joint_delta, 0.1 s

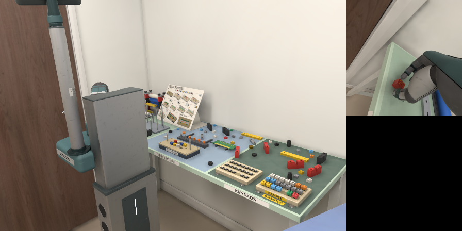R joints 30 78 41 24 -9, 739 -387 884, -4 -8 -100, 92 -40 0, 15, tips 15 26 124, 16 68 125, 6 43 74. Torso joints 711. Base. Camera -1047 553 1518, 70 -65 -30, -69 -72 -6

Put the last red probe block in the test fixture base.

R500500500500500493t501505500i500496500m500500500 B500500500
